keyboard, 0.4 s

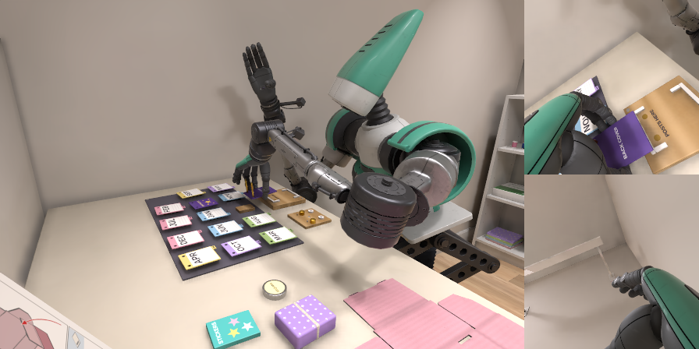R 1 -31 942, -15 -39 -91, -26 -87 42, 96, tips 15 -12 123, 21 106 124, 4 106 125, -13 107 122, -28 104 102. L -10 314 827, 7 100 6, 48 2 -88, 56, tips 14 -11 124, 22 -82 125, 3 -82 126, -15 -127 113, -32 -111 98. Base. Camera 362, 0 31 95, 100 1 0

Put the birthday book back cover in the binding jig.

L> d53 w39 i3 l6 x4
